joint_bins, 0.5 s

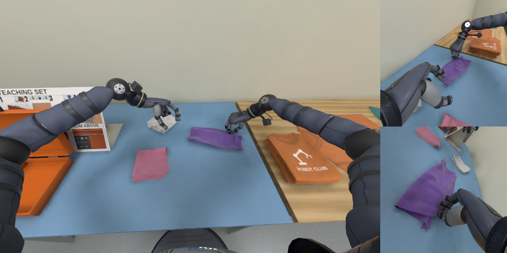R joints 77 51 -89 73 120 -60 -69, 581 -260 14, 0 1 -100, 20 98 1, 0, tips 16 43 122, 23 57 125, 5 55 123, -10 43 56, -22 42 51. L joints 78 44 -75 96 110 -56 11, 518 55 164, -40 -41 -82, -72 69 0, 51, tips 15 -14 124, 24 -80 125, 7 -80 125, -10 -40 66, -21 -39 59. Torso joints 621. Base. Head -3 46. Camera 130 -4 534, 70 -4 -72, -5 -100 0

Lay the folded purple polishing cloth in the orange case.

136 135 131 144 122 128 140 0 128 128 128 128 128 128 128 128 128 128 128 128 128 128 128 128 128 128 129 128 128 128 137 128 128 128 128 128 128 128 128 128 128 128 128 128 128 128 128 128 128 128 128 128
